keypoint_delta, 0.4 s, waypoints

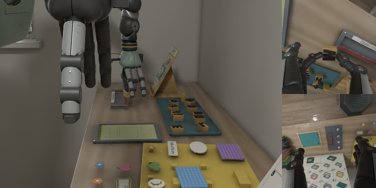R -73 106 405, 0 100 0, -1 0 100, 126, tips 0 -75 145, 23 74 147, 0 74 147, -23 74 147. L -41 314 1219, 1 100 -3, -41 3 91, 31, tips 0 26 144, 23 -78 145, 0 -23 146, -23 -78 145. Base. Camera 398, 0 26 96, 100 -1 0

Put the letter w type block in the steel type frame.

R500500500499501500499501500 L477501525494501475515501531t500494498i500500500m500510497r500500500 B500500500
